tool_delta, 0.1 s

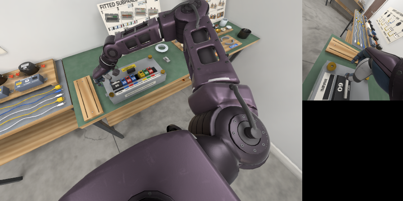R -228 410 311, 1 100 0, -98 1 -19, 21, tips 12 16 104, 13 63 106, 5 36 62, -8 34 55, -18 33 50. Base. Camera 1371, 0 88 47, 100 0 0

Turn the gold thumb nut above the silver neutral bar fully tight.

R442520500500500490500t500500500i500500500m500500500r500500500l500500500
